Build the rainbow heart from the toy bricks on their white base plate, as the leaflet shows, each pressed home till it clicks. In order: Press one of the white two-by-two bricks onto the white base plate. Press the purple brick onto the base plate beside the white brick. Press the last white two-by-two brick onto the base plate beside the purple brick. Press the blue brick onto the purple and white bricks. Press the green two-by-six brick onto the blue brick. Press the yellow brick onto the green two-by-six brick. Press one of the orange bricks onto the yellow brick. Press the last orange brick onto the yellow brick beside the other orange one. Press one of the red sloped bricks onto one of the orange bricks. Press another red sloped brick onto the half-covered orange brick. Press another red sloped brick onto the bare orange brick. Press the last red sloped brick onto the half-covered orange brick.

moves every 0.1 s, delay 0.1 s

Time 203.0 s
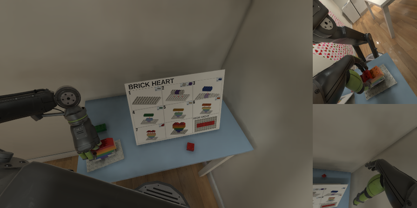C554 R567526356500600500527500596096t515488623i521606624m504606625r487607622l472604602e593524281 L440634292501600506467495594044t515483624i524424625m507425625r490457558l478459553e377562274

L501467501500499499500t500501500i499499500m500498500r500502507l501502505
L503454509501495496500l501501504
L506446518501491492500t500499500
L511452533502489490500r500500502
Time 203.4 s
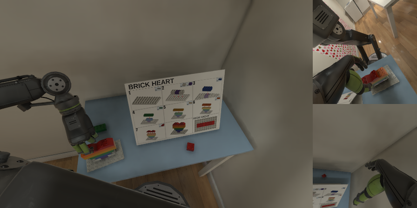C554 R567526355500600500527500596096t515488623i521606624m504606625r487607622l472604602e593524282 L442615296506600507460496592046t515484624i523423625m507423625r490459564l479461558e375553272

L515462546503487489500l500500501
L517472554503486488500r500501501
L518477557504485487500
L519478557506484487500e514521523
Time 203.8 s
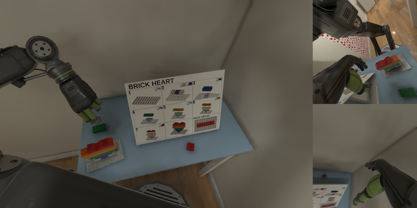C554 R567526356500600500527500596096t515488623i521606624m504606625r487607622l472604602e593524281 L449602319522597514442501581046t515484624i523423625m507423625r490460566l479461559e379563280

L519478557507484487500
L519479556508484488500
L520480556509484489500
L520486558509485490500
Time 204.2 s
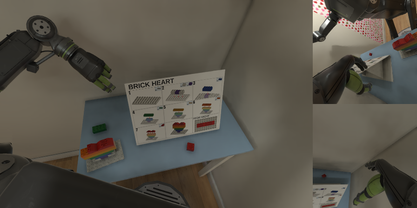C554 R567525355500600500527500596096t515488623i521606624m504606625r487607622l472604602e593524281 L458593345533589530425506566046t515484624i523423625m507423625r490460566l479461559e387570290

L519496556508487491500
L515515541507489493500
L510532525506491495500e506515500
L504534511504495498500
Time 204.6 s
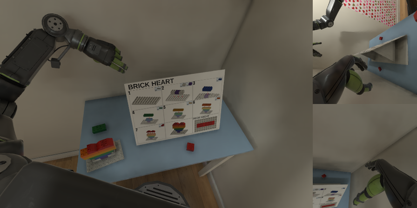C554 R567526355500600499527500596096t515488623i521606624m504606625r487607622l472604602e593524281 L465598364537582544416509553046t515484624i523423625m507423625r490460566l479461559e394577295

L501526502503498499500
L501514499
hold
L501500499
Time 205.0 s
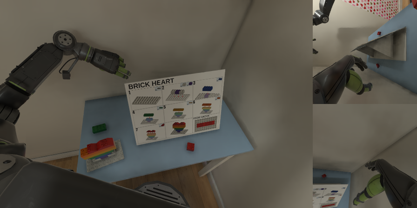C554 R567525355500600500527500596096t515488623i521606624m504606625r487607622l472604602e593523281 L465605365537580547415509552046t515484624i523423625m507423625r490460566l479461559e394579294

hold
hold
hold
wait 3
Le499495501
